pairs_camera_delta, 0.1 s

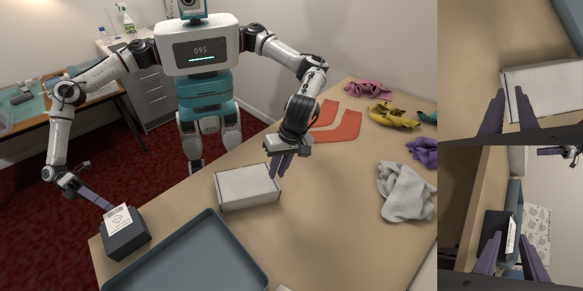R -381 211 669, 88 42 -21, 6 -55 -84, 35. L 194 95 654, -2 72 70, -98 12 -16, 20. Base. Camera 676, -8 -70 -71

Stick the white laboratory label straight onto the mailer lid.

R: position x=+14 y=+9 z=-2 rotation rx=+0.1 ry=+0.0 rz=+0.3 | L: position x=+0 y=+0 z=+0 | base forward=+0 left=+0 turn_left=+0.0
